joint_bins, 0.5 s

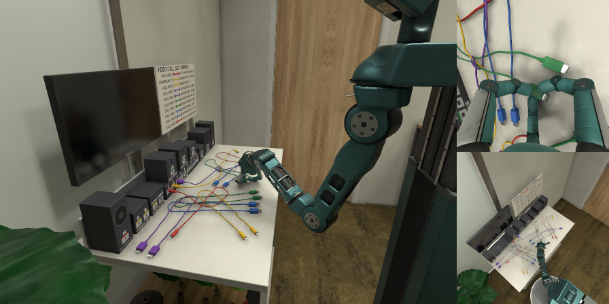R joints 33 12 114 -24 -59 -159, 462 -333 16, 29 -42 -86, -49 71 -51, 14, tips 0 -9 135, 16 9 136, -16 9 136. Torso joints 546. Base. Camera 274 690 535, 23 -91 -35, -97 -24 -1

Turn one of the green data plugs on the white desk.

103 145 122 62 86 175 0 128 130 127 125 126 126 130 126 126 128 128 128 128
